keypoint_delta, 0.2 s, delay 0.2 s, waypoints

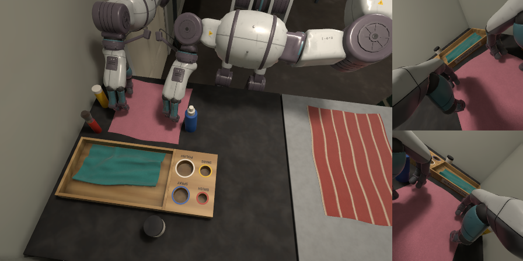R -225 584 457, 0 100 -1, -14 -1 -99, 50, tips 21 23 153, 30 93 155, 6 93 154. L -50 583 420, 0 100 -1, 24 1 97, 49, tips 21 -23 153, 30 -93 154, 5 -93 154. Base. Camera 625, 3 87 49, 100 -4 0

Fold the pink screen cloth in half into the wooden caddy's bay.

R501503502501499507497500498t500500500i500500500m500500500 L500503502503500505501501496t500500500i500500500m500500500 B500500500
